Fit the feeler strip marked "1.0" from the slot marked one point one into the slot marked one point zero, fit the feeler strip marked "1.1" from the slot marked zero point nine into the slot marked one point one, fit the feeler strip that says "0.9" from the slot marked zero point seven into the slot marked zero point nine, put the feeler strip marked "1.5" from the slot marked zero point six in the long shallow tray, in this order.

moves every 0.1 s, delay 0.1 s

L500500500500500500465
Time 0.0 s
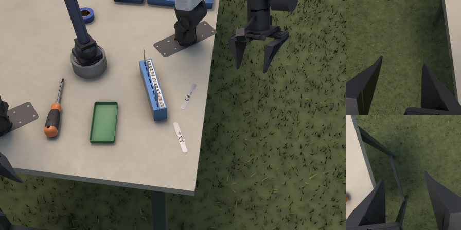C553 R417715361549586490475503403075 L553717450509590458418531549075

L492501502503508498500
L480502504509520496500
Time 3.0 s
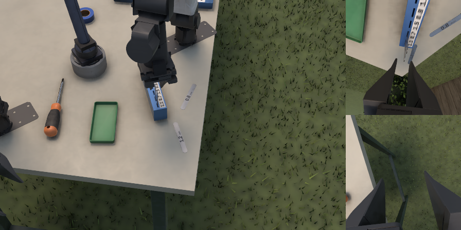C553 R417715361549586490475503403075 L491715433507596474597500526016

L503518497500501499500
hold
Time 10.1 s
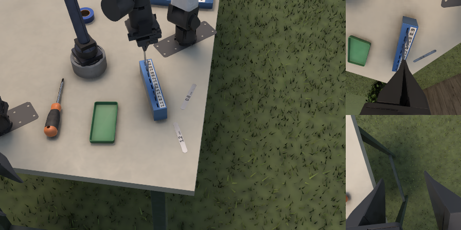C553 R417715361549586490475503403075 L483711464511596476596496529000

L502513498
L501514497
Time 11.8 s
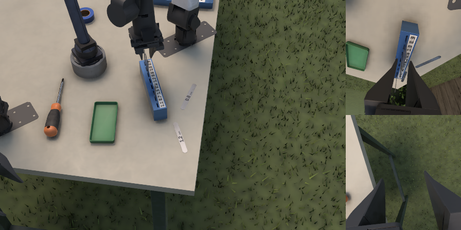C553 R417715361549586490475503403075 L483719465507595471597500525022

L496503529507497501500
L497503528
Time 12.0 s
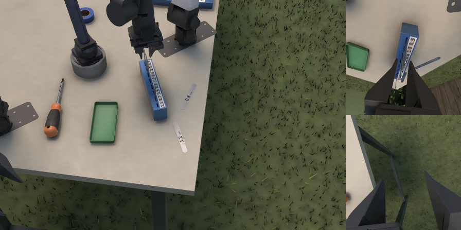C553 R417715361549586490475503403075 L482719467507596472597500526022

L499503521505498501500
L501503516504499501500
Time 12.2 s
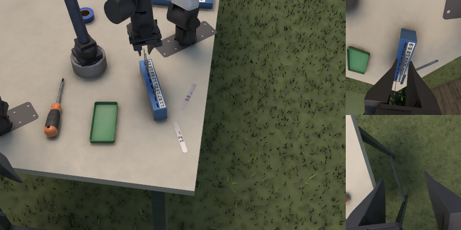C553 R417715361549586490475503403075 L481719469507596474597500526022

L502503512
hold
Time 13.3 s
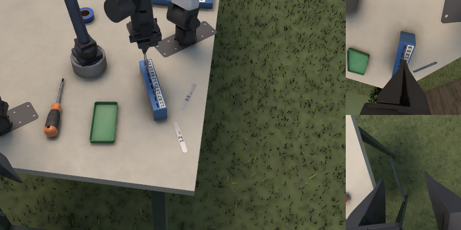C553 R417715361549586490475503403075 L481719470507596474596500527000

L499471505
L499471506
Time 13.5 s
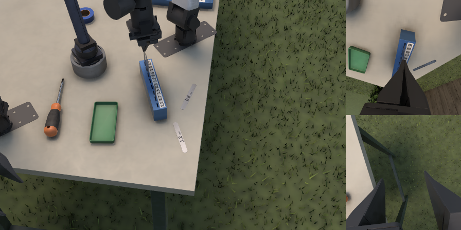C553 R417715361549586490475503403075 L481715470507596474596501527000

L499473507504501499500
L497472506503501500500
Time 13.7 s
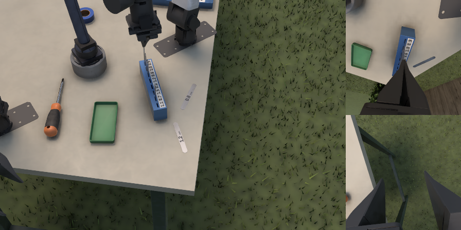C553 R417715361549586490475503403075 L481712470507596474596501527000

L494471503
L489474497502501501500
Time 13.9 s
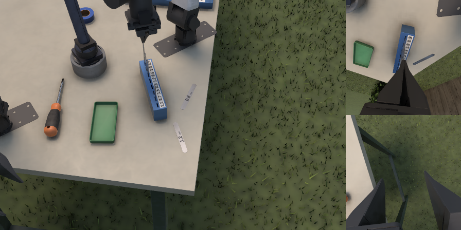C553 R417715361549586490475503403075 L481708470507596474597500526000

L485480489501503501500
L488487474500505502500
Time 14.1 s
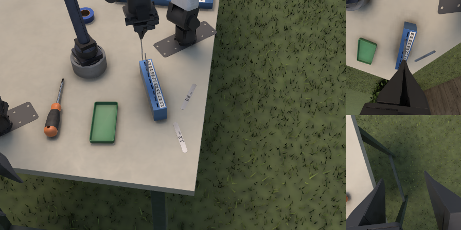C553 R417715361549586490475503403075 L480704469506596473597501526000

L494492457499506502500
L504495441498506502500
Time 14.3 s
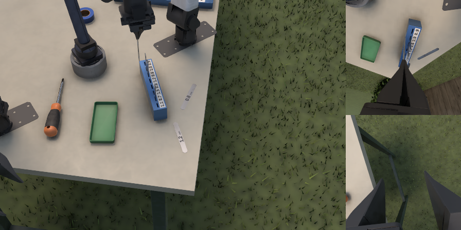C553 R417715361549586490475503403075 L478703466506596474597501525000

L510496428
L512497422
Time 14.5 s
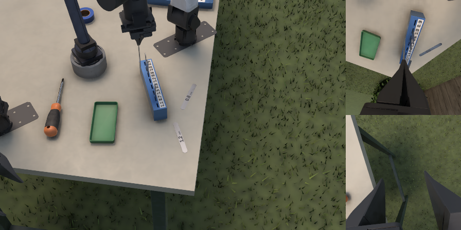C553 R417715361549586490475503403075 L480702458507596475597500526000

L513498424497506503500
L513498432496505503500
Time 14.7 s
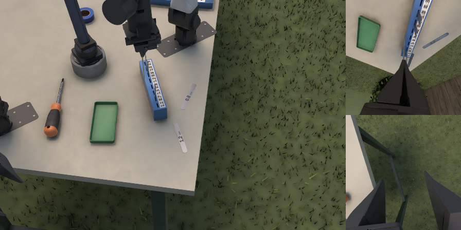C553 R417715361549586490475503403075 L482702448507596474596500526000

L513499444
L515501464495504503500
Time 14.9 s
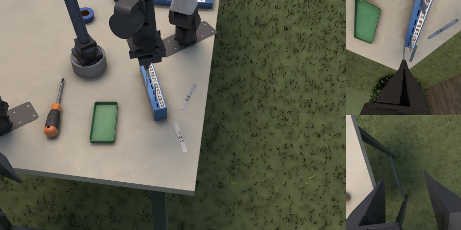C553 R417715361549586490475503403075 L485703438507596473596500526000

L515502480495503504500
L511506491495503504500
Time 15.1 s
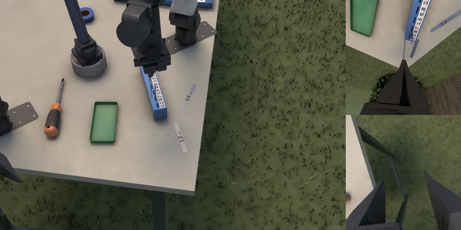C553 R417715361549586490475503403075 L488703433507596472597501526000

L506510497495502505500
L502509502497502504500
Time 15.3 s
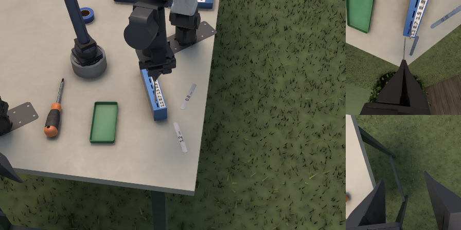C553 R417715361549586490475503403075 L490704431506596471596502526000

L500502502
hold
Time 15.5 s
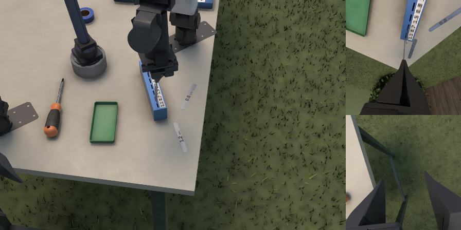C553 R417715361549586490475503403075 L491707433505596472597502526000

hold
hold
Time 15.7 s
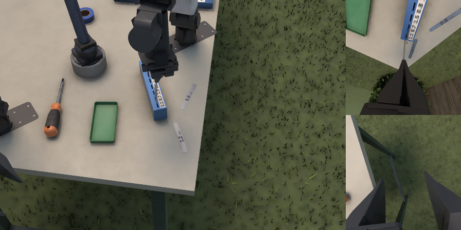C553 R417715361549586490475503403075 L491706432505596471597503526000

hold
hold
L501503503501502500500
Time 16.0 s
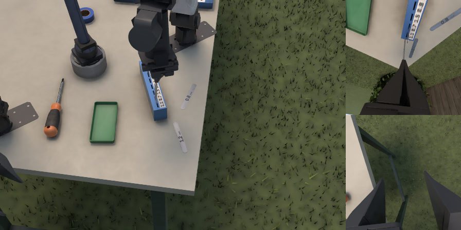C553 R417715361549586490475503403075 L491706432505595470597503526000

L503507506503503499500
L503508507
L503508507503502499500
hold
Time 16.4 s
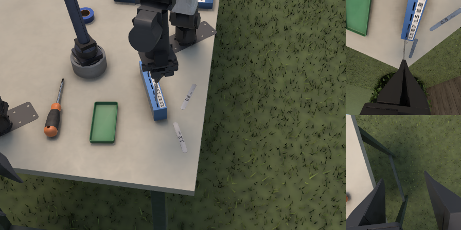C553 R417715361549586490475503403075 L491707433505596471597503525000

hold
hold
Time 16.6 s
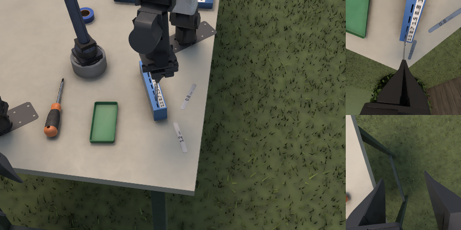C553 R417715361549586490475503403075 L491708433505596472597502525000

L501507501503501499500
L500512499504500499500
L500515498506500498500
L500518498507500498500
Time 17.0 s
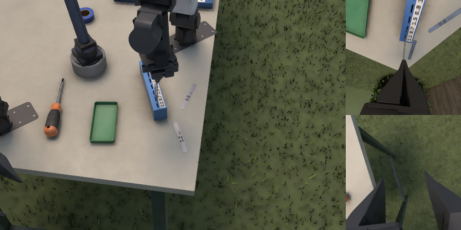C553 R417715361549586490475503403075 L491708433505596472597502525000

hold
L501509499
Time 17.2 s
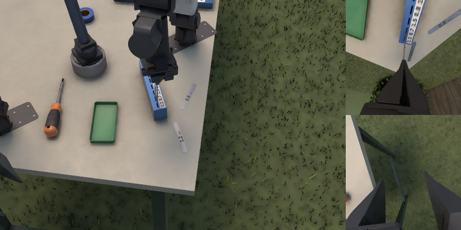C553 R417715361549586490475503403075 L491710433506597475597500525000

hold
hold
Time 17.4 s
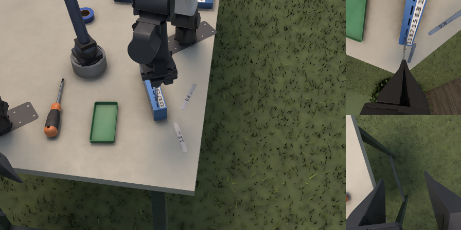C553 R417715361549586490475503403075 L491711433507597476597500525000

L499504498497499499500
L498504496492497499500
L498507496
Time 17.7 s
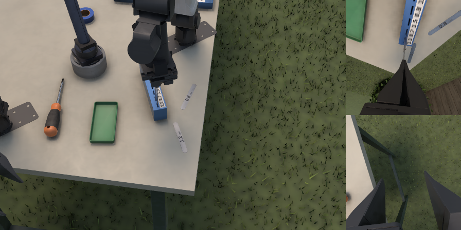C553 R417715361549586490475503403075 L491711433507597476597500525000

L499510497492497499500
L499508496
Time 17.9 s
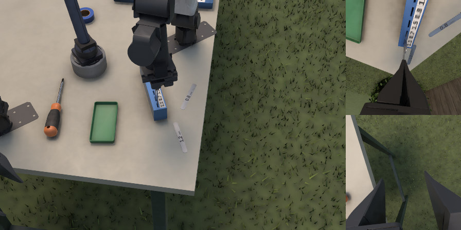C553 R417715361549586490475503403075 L491714433507597475597499525000

L500510496
L500511496
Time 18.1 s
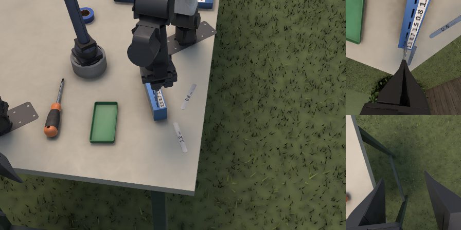C553 R417715361549586490475503403075 L490716433507596474597500526000

L500511497495499499500
L500507498496499499500
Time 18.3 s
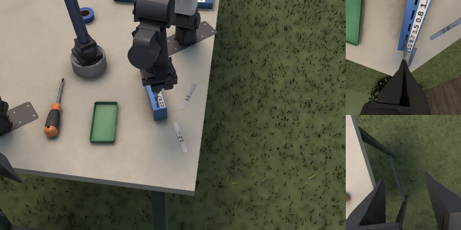C553 R417715361549586490475503403075 L490718433507596473597500526000

L501503499
hold
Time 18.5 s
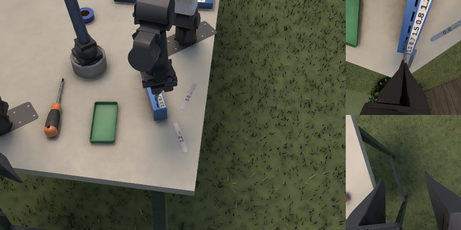C553 R417715361549586490475503403075 L490719433507596473597500526000

hold
L501499499497499499522
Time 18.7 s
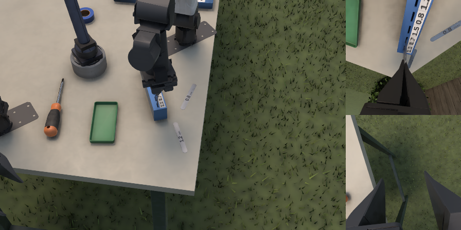C553 R417715361549586490475503403075 L490719433507596473597500526000

hold
hold
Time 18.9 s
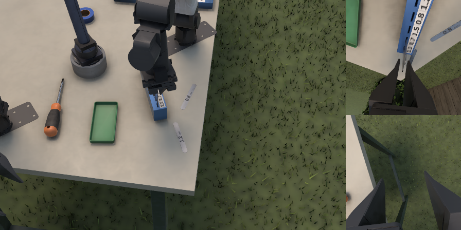C553 R417715361549586490475503403075 L490719433507596473597500526022

hold
L500499504499499499500
L498499515502499500500
L496499523503499500500
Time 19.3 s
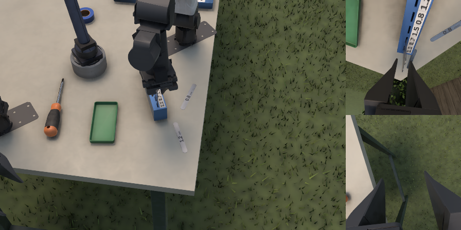C553 R417715361549586490475503403075 L490719433507596473597500526022

L496499527
L497498526503499500500
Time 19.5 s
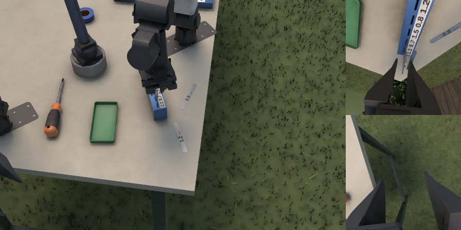C553 R417715361549586490475503403075 L490720435507596473597500526022

hold
hold
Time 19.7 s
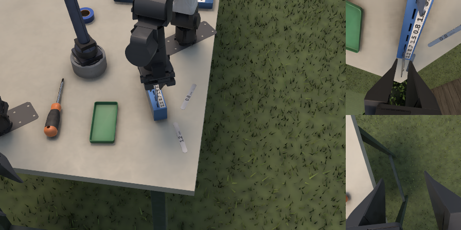C553 R417715361549586490475503403075 L489719438507596474597500525022

hold
hold
hold
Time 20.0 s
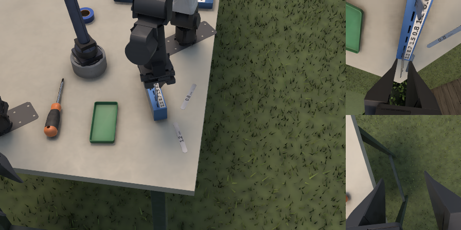C553 R417715361549586490475503403075 L489719438507596474597500526022

L501500509502499500478
hold
hold
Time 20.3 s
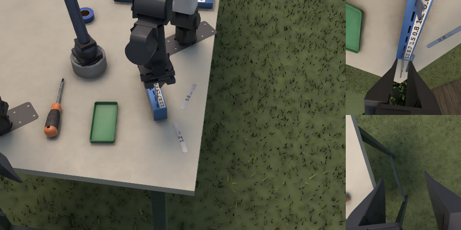C553 R417715361549586490475503403075 L489719438507596474597500526020

hold
L501494508501499499500
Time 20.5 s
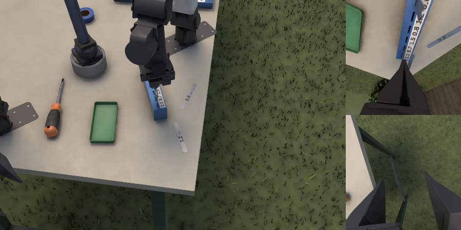C553 R417715361549586490475503403075 L489719438507596475597500526000

L502483505500499499500
L502473504499499498500
L502466504
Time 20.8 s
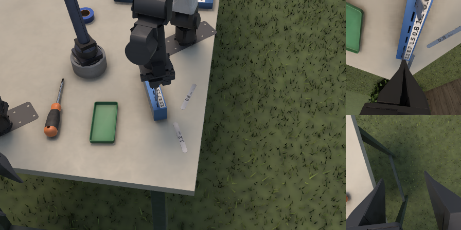C553 R417715361549586490475503403075 L489719439507596475597500526000

L502463505
L502465507
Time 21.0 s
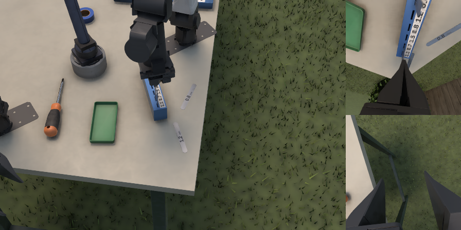C553 R417715361549586490475503403075 L489716438507596474597500526000

L502466508499498498500
L501464509498497499500
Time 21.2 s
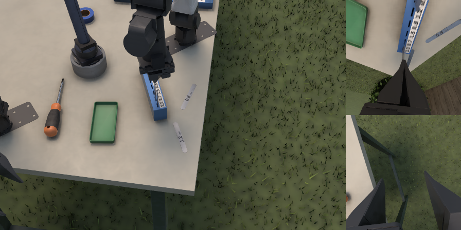C553 R417715361549586490475503403075 L489712438507596474597500526000

L499468516499496498500
L495477527500496498500
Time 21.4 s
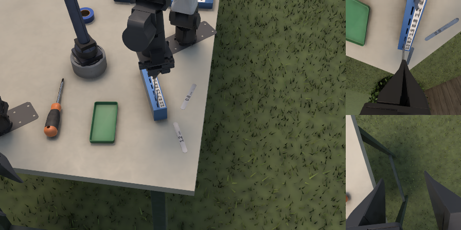C553 R417715361549586490475503403075 L489708439507596474597499526000

L490485538501495498500
L485490546501495498500
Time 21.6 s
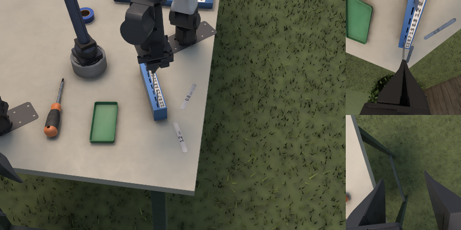C553 R417715361549586490475503403075 L488705440508596474596500527000

L484495553
L486500559
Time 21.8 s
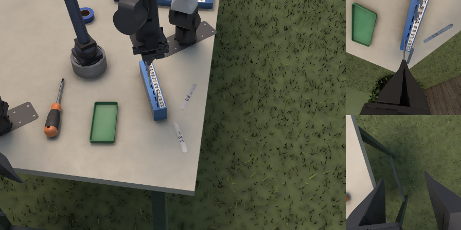C553 R417715361549586490475503403075 L485703445507596473596501526000

L490502559501495496500
L495502555500496497500
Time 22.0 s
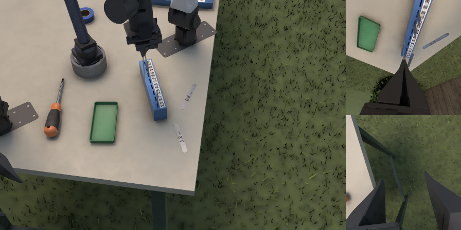C553 R417715361549586490475503403075 L480702455506596474597501526000

L500503545498497498500
L506504529496497500500
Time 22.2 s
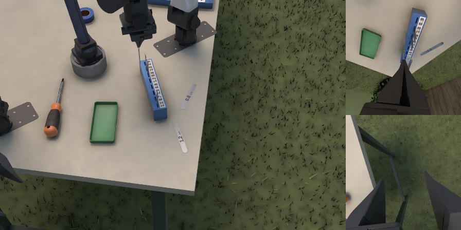C553 R417715361549586490475503403075 L478703463506596474597500524000

L509508516495497501500
L509512507494497500500
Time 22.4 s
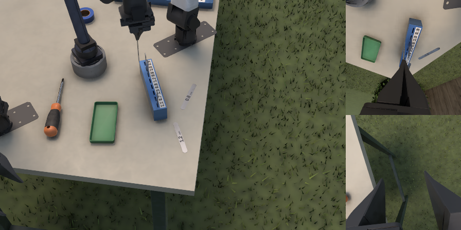C553 R417715361549586490475503403075 L479703468505596472597502524000

L506513502
L503510499
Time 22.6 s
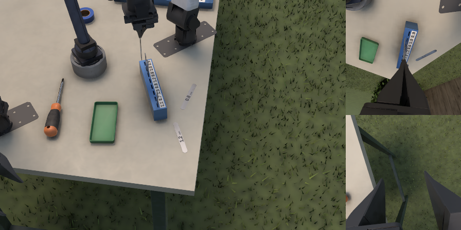C553 R417715361549586490475503403075 L480704470505596472597502525000

L500506497496499500500
hold
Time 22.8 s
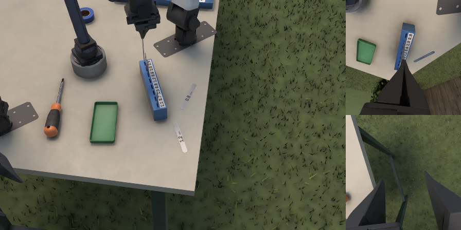C553 R417715361549586490475503403075 L481706471506596472597501525000

hold
hold
